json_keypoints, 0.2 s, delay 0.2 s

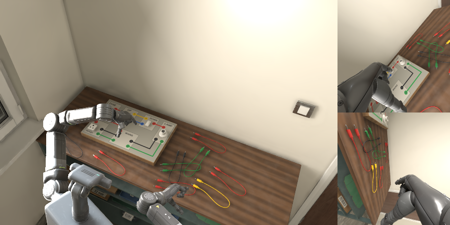R 449 -225 1029, 44 -63 -64, 86 50 10, 72, tips 15 -12 123, 15 106 124, 6 44 75, -10 40 66, -21 39 60. L 499 227 1110, 0 0 -100, -100 0 0, 72, tips 15 12 123, 15 -106 124, 6 -44 75, -10 -40 66, -22 -39 60. Base. Camera -103 -639 2364, 49 47 -74, 70 -71 2
{"right": {"points": [396.2, -149.5, 1105.5, 409.5, -248.1, 1024.2, 488.6, -202.2, 1033.4], "thumb": [15.1, -12.3, 123.0], "index": [15.5, 105.5, 123.8], "middle": [5.9, 43.8, 74.6], "ring": [-10.1, 40.3, 66.5], "little": [-21.1, 39.4, 59.7]}, "left": {"points": [499.2, 226.5, 1229.6, 452.6, 226.5, 1109.8, 544.6, 226.5, 1109.4], "thumb": [15.1, 12.3, 123.0], "index": [15.5, -105.5, 123.8], "middle": [5.9, -43.9, 74.7], "ring": [-10.2, -40.2, 66.3], "little": [-21.7, -39.0, 60.1]}, "base": [0.0, 0.0, 0.000]}

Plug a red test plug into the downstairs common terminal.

{"right": {"points": [407.7, -148.0, 1112.0, 419.1, -241.2, 1025.4, 495.1, -198.6, 1033.8], "thumb": [15.1, -7.3, 124.0], "index": [15.4, 101.5, 124.8], "middle": [5.8, 43.1, 75.2], "ring": [-10.2, 40.3, 66.7], "little": [-20.8, 39.3, 59.6]}, "left": {"points": [492.8, 219.8, 1218.0, 449.9, 226.1, 1097.8, 537.5, 225.3, 1098.4], "thumb": [15.1, 7.3, 124.0], "index": [15.4, -101.5, 124.8], "middle": [5.8, -43.0, 75.2], "ring": [-10.2, -40.4, 66.6], "little": [-21.4, -39.0, 60.1]}}
